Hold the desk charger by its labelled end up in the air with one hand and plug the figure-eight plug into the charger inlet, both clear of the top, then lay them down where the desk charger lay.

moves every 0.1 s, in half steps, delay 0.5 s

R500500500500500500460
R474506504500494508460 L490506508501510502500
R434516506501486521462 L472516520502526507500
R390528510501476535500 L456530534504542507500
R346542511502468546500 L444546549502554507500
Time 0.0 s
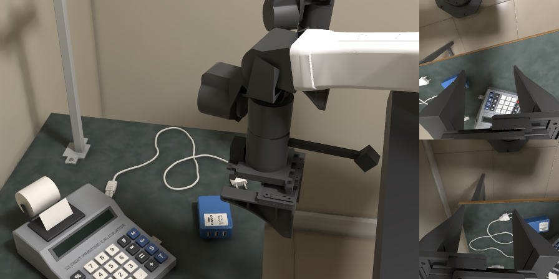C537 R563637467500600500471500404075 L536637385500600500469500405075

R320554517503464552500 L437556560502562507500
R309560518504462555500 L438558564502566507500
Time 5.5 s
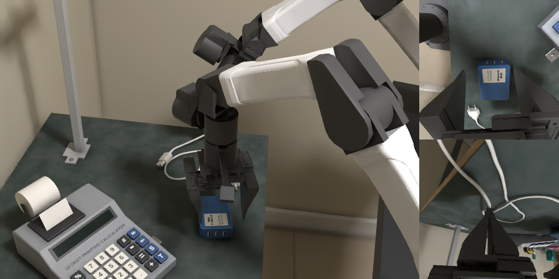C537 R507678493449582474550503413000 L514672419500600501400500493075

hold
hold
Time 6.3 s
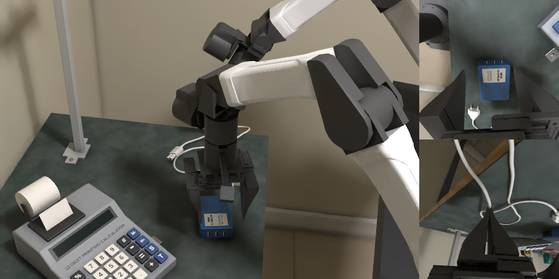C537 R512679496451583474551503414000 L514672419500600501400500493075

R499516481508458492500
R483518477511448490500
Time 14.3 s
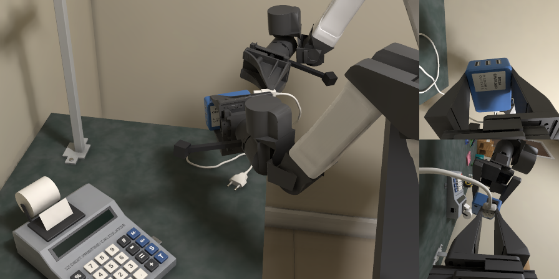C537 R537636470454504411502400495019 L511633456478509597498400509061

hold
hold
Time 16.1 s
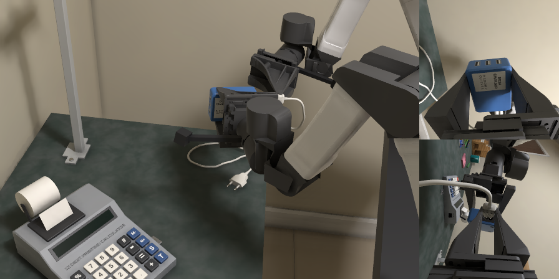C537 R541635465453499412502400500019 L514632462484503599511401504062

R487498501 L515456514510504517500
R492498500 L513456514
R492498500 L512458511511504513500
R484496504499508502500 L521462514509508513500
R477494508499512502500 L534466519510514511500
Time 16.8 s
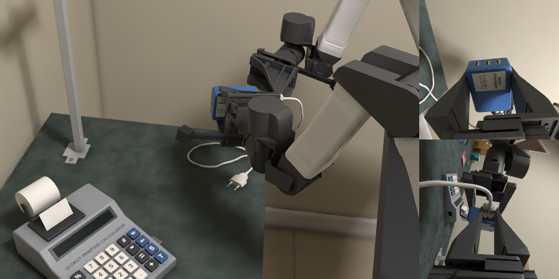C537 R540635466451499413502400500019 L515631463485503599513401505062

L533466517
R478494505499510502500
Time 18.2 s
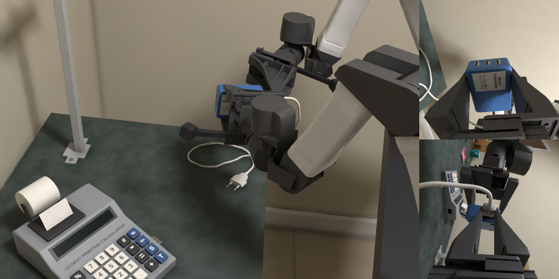C537 R539635466448499414502400500019 L518631465488502599514401504062

R296424624488620524500 L873538544489660493500
L872536542489660493500
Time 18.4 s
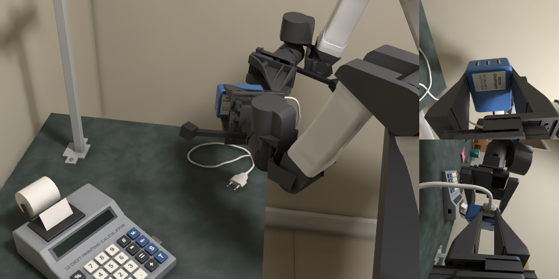C537 R538635466448499415502400500019 L519630465489501599514401503062

hold
hold
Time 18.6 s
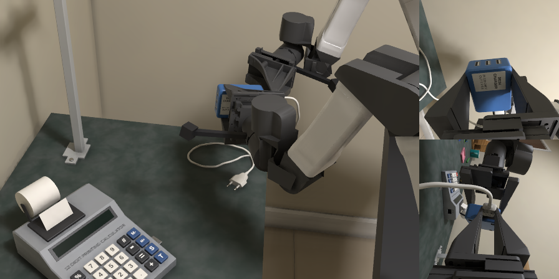C537 R538635466448498415502400500019 L520630465490501600514401502062

R500500500500500500500 L500500500500500500500
hold
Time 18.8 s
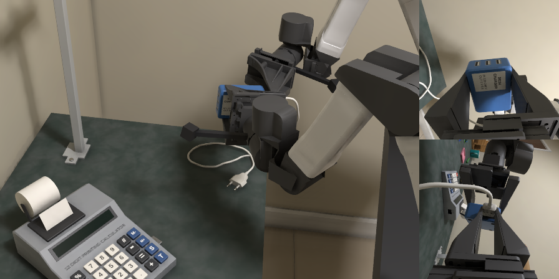C537 R537635466447498415502400501019 L521630466491500600513401501062

hold
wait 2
R508498502499500502500 L487468509510496503500
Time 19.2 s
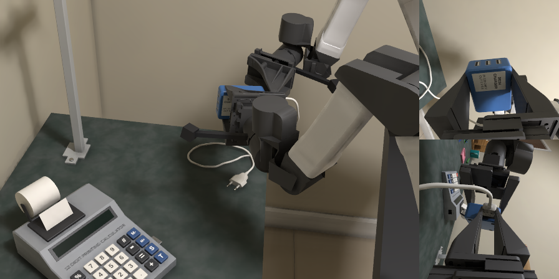C537 R537635466447498415502400501019 L521630466492500600513401501062

R523500498499492502500 L464454503513488505500
R528500497499490502500 L458450501515486506500
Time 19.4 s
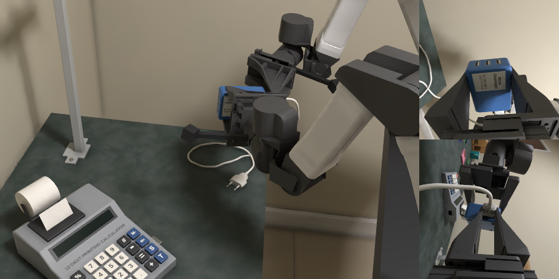C537 R538635466449499414501400501019 L520631464490501600513401502062

L461450500
L465452501
hold
R522504495501490498526 L471456501
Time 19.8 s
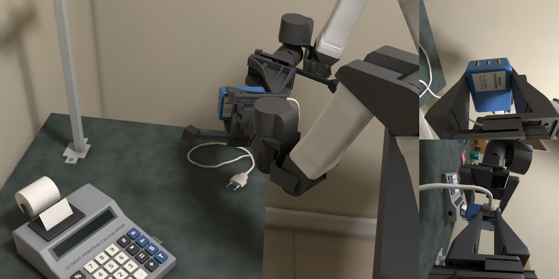C537 R539635466450499413501400501019 L519632463488502599512401504062

R513502499501494498500 L490458508513496505500
R497500510499502498500 L510462517511504505500
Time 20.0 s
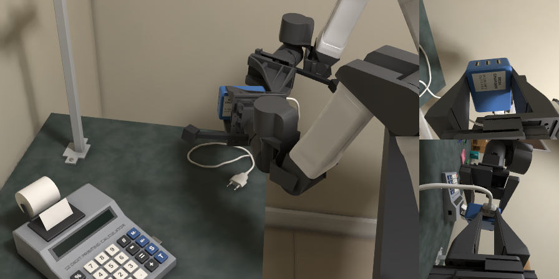C537 R539635466450498413502400501019 L518632463487502599512401504062

R476504535497510495500 L514478516506506502500
R466512559496514493500 L503494511499500496500
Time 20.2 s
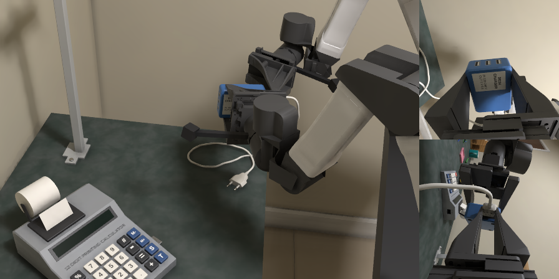C537 R539635466450498413503400501019 L517631464487502599512401504062

R463514561 L497508497491490485500
L490520483484480475500
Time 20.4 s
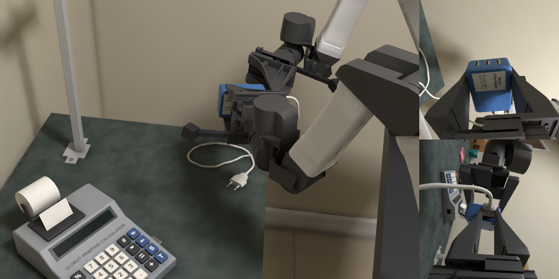C537 R539635466451498413503400501028 L517631464486502599512401503062

R488512522 L488522466480472468500
R497508505 L490516452476466465500
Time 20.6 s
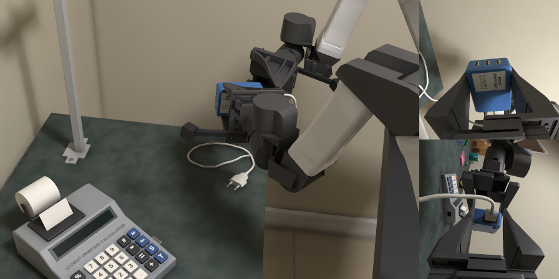C537 R540635466452498413502400501045 L517630464485501599511401503062

R497506503499498496500 L494510445477464463500
R498506501 L491510446477462463500
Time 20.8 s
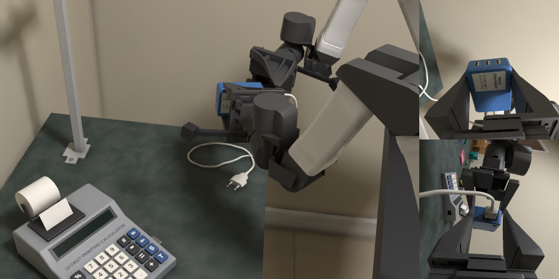C537 R539635468450498414502400501045 L517631464486501599511401503062

L488506449477460463500
L484502452477458461500
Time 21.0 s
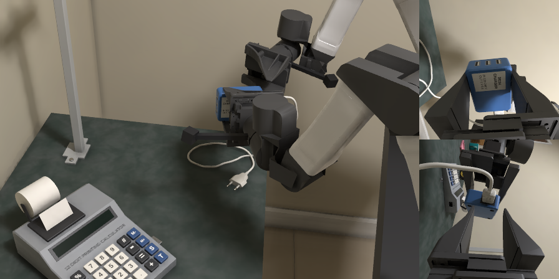C537 R536636473446498416501400502045 L517634464484507599506400508062

L484502450475458460500
L485498453477458463500
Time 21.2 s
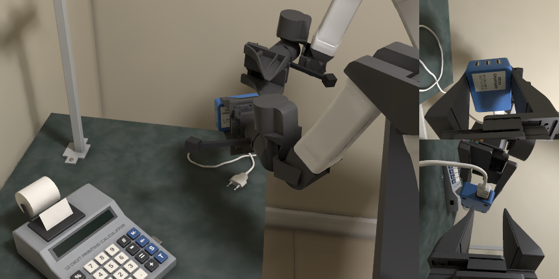C537 R536636474446498416500400502045 L517638462479515597496401515062

L485492455478460465500
L490496452478460465500
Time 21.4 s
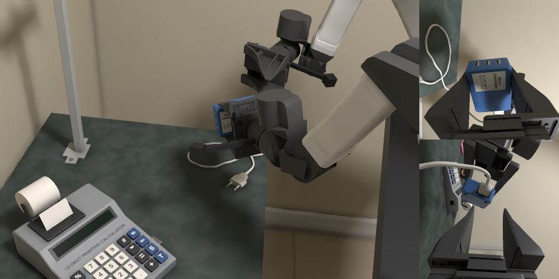C537 R536636474446498416500400502045 L516638459474521594489402518062

L494516451474462464500
L497534448473462462500
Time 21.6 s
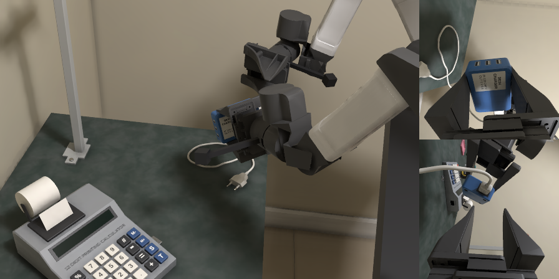C537 R536636474446498416500400503045 L516640455468531589476406524062

L499540448471462461500
L499542450471462461500
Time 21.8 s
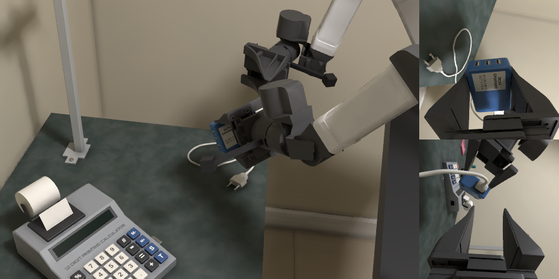C537 R536636474446498416500400503045 L515643451464542583464411529062

L498542452471460461500
L498546454469460461500
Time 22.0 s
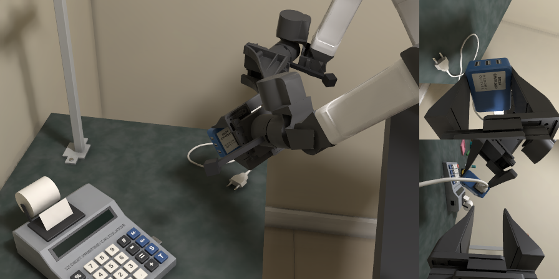C537 R536636474446498416499400503045 L514644448461550577455416531062

L501548451467458458500
L501546449466458458500
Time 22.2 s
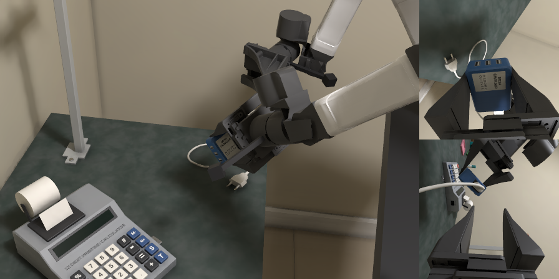C537 R536636474446498416499400503045 L514648445460559570445423532062

L502544447465458460500
L502542445465456460500
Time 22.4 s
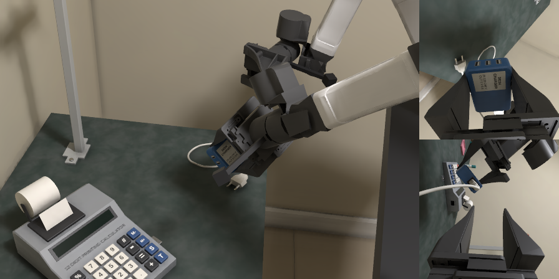C537 R536636474446498416499400503045 L514650441460567563436431533062

L506542444465456460500
L510544445464458457500
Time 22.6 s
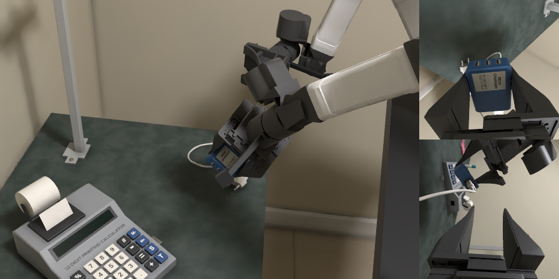C537 R536636474446498416499400503045 L514653439462574556427439531062

L518544449464458455500
L519544458466460456500
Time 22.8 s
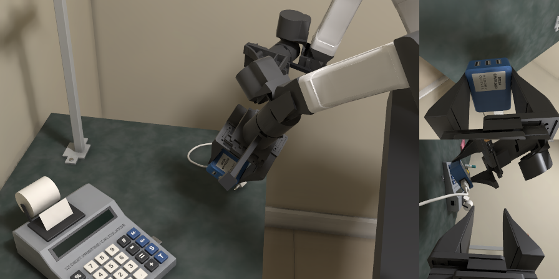C537 R536636474446498416499400503045 L514657437465581547420449530062

L503548480473462460500
L485554500481464468500
